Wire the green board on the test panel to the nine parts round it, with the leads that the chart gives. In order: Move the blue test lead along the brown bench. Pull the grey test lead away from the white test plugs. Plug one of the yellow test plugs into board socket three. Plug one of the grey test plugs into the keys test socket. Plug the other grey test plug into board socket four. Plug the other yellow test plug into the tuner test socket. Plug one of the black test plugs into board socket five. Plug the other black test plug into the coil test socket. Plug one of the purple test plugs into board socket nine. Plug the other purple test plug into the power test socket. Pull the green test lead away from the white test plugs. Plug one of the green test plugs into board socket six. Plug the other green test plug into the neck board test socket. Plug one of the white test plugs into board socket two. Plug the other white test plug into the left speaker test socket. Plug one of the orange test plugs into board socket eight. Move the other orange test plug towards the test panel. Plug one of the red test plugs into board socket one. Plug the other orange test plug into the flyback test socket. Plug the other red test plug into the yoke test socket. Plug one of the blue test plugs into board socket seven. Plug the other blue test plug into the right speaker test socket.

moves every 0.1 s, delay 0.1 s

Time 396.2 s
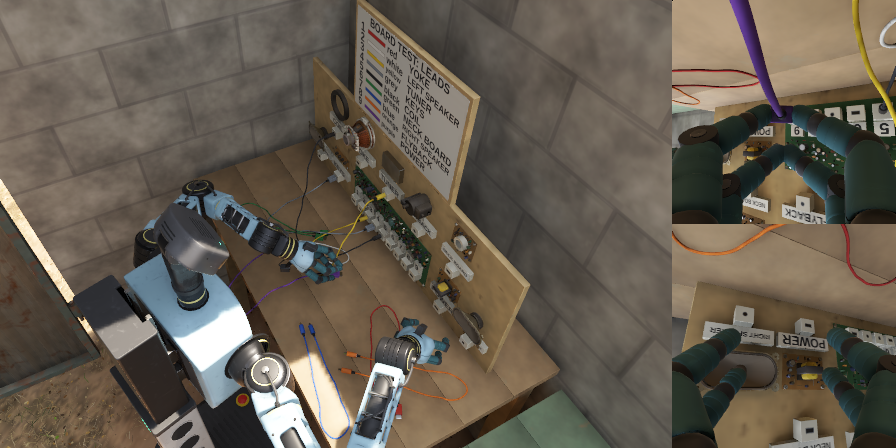C549 R550792414544569557421500561066t519459631i519541631m481541631r481459631e493771316 L496805474582557499501500600010t519511629i519485631m481495630r481505630e396790528

L530504476500474499500
L532505480500477499500
L533506486500480500500
L536508493501485500500
L538510500501489500500
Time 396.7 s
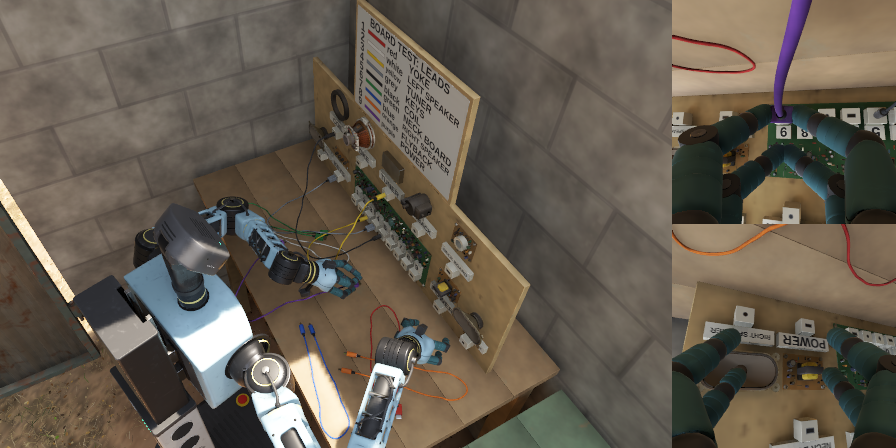C549 R550792414544569557421500561066t519459631i519541631m481541631r481459631e493771316 L509806466579556525470500595010t519511629i519485631m481495630r481505630e421793515

L540511504501492499500
L541512507500493499500
L542512508500494500500
L542512509500494500500
L539510509500495500500
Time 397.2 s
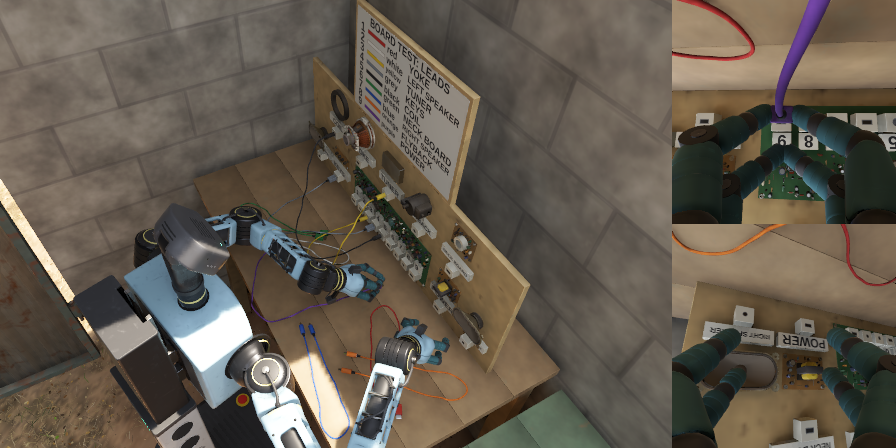C549 R550792414544569557421500561066t519459631i519541631m481541631r481459631e493771316 L526811468576556533459500591010t519511629i519485631m481495630r481505630e431793505

L534509508500496500500
L525507506501497500500
L517505504
L509503503500499499500
L504502502500499499500t500476487i500539472
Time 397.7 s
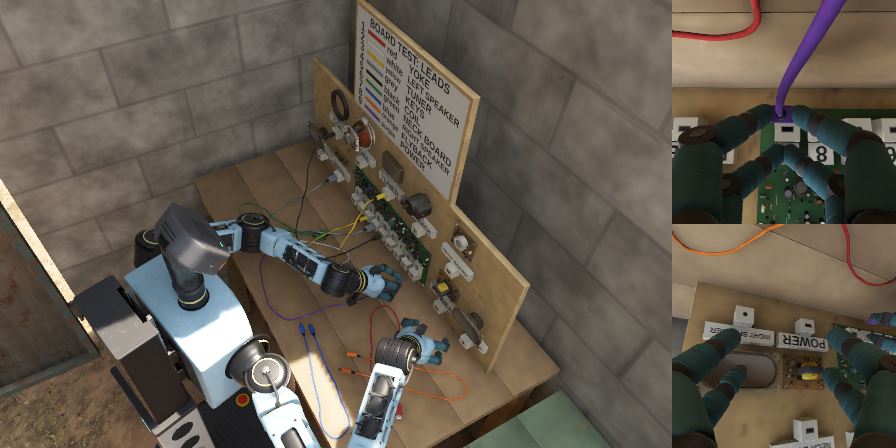C549 R550792414544569557421500561066t519459631i519541631m481541631r481459631e493771316 L537814471574556538455500589010t519511629i519485631m481495630r481505630e437792497

hold
hold
hold
L500498502501501498500
L502496504502503495500
L503494506502504493500
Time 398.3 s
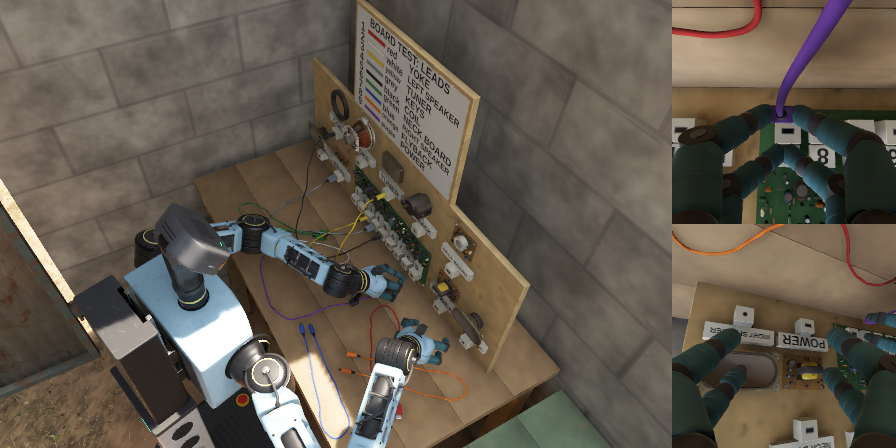C549 R550792414544569558421499561066t519459631i519541631m481541631r481459631e493771316 L538814471574555538454500589010t519512629i519485631m481495630r481505630e437792497

L503494506503505491500
L504494507503505491500
L504495506503505492500
L505496506502504494500
L505497505501502496500
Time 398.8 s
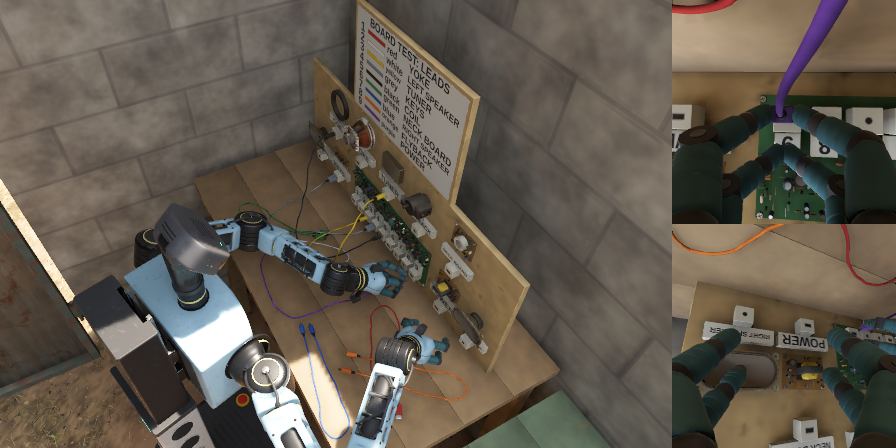C549 R550792414544569558421499561066t519459631i519541631m481541631r481459631e493771316 L540812473582546535460501592010t519512629i519485630m481495630r481505630e435793500

L505498505500501497500
L505498504
L506499504
L507499504
L508499505
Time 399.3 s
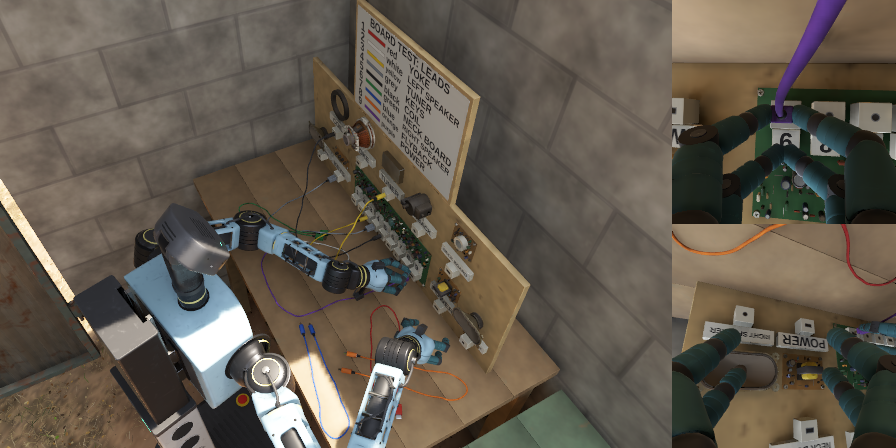C549 R550792414544569557421499561066t519459631i519541631m481541631r481459631e493771316 L543812475584543534462502592010t519512629i519485630m481495630r481505630e434793501

L509499506
L510499507
L512500507
L511501507
L508501505
